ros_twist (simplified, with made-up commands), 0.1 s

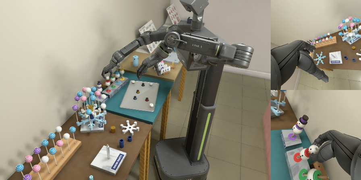R 611 -282 151, 1 0 -100, 100 -2 1, 24, tips 13 22 104, 20 58 105, 5 58 105, -9 36 47, -18 35 43. L 426 376 532, 0 0 -100, -100 0 0, 81, tips 13 10 103, 18 -89 104, 3 -90 105, -11 -90 102, -24 -88 86. Base. Camera 638 1276 1058, -13 -82 -56, -99 16 0

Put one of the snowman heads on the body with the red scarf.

right_twist: {linear: {x: 0.005, y: 0.001, z: -0.010}, angular: {x: 0.00, y: 0.00, z: 0.00}}
right_gripper: {position: 0.009}
right_thumb: {thumb_x: 0.009, thumb_y: 0.010, thumb_z: -0.001}
right_index: {index_x: 0.000, index_y: 0.000, index_z: 0.000}
right_middle: {middle_x: 0.000, middle_y: 0.000, middle_z: 0.000}
right_ring: {ring_x: 0.000, ring_y: 0.000, ring_z: 0.000}
right_little: {little_x: 0.000, little_y: 0.000, little_z: 0.000}
left_twist: {linear: {x: 0.004, y: -0.001, z: -0.001}, angular: {x: 0.00, y: 0.00, z: 0.00}}
left_gripper: {position: 0.081}
left_thumb: {thumb_x: 0.000, thumb_y: 0.000, thumb_z: 0.000}
left_index: {index_x: 0.000, index_y: 0.000, index_z: 0.000}
left_middle: {middle_x: 0.000, middle_y: 0.000, middle_z: 0.000}
left_ring: {ring_x: 0.000, ring_y: 0.000, ring_z: 0.000}
left_little: {little_x: 0.000, little_y: 0.000, little_z: 0.000}
cmd_vel: {linear: {x: 0.000, y: 0.000}, angular: {z: 0.00}}
